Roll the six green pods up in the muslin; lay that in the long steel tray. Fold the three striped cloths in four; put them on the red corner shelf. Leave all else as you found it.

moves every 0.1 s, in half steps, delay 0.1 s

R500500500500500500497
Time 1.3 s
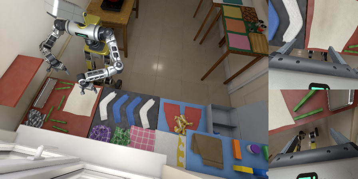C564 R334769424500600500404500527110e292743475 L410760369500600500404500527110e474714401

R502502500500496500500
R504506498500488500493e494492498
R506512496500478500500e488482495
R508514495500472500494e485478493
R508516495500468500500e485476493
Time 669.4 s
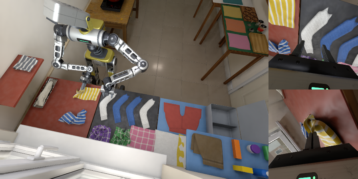C564 R380787386460550423539585535003e332745432 L449764359485598489597513479059e521704398

R529500490509486519500 L512484479505530492500
R545500487 L509488485504522494500
R555498486502496500500 L505494492502512496500
R557498488500494500500
R558498492500492500500 L500500500500502500500
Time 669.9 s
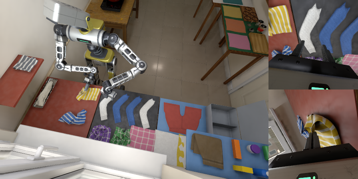C564 R390787382461550423523586545003e341744427 L452761354490599497590508458059e518703394

R560498496500490500500
R562498501500486500500
R561498506500484500500
R543498507500486500500
R518500503
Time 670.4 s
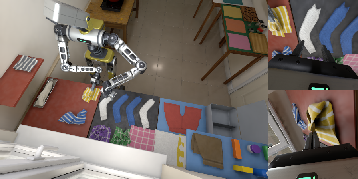C564 R407786382469550419518587547003e353745425 L452761354490599497590508457059e518703394

R504500500
hold
hold
hold
hold
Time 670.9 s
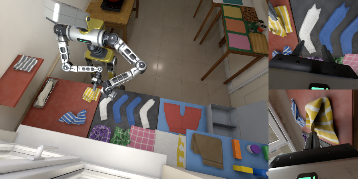C564 R409786382472550418516587547003e354745424 L452761354490599497590508457059e518703394

hold
hold
hold
hold
hold
R506502504502494500500
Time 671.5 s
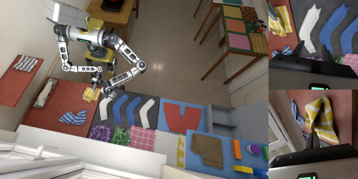C564 R409786382472550418516587547003e354745424 L452761354490599497590508457059e518703394

R515504509504486500500
R521506512504480498500
R525510516506476498500
R525512516510474499500
R521516516514476499500e489484485
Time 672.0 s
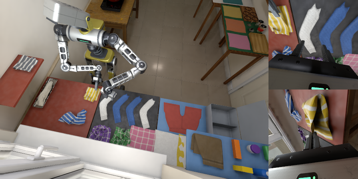C564 R414788385486554417509584553003e352744424 L452761354490599497590508457059e518703394

R517518519518480497500e490476475
R513518517518482499500e492474473
R509516513516486499500e494478478 Le500492498
R507510510512492499500e497484484
Re499492492
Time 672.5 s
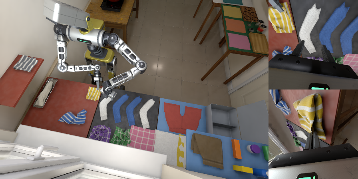C564 R418793390500566425500575566003e350739418 L452761354490599497590508457059e518702394

hold
R500502500502500500500
hold
hold
hold
R500498500500500500510
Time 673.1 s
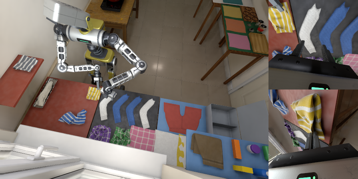C564 R418793390501567426500574567003e349738417 L452761354490599497590508457059e519702394

R500496502500500500515e503490490
R499488508
R499480516500500500505
R492472523500504498500
R491478519
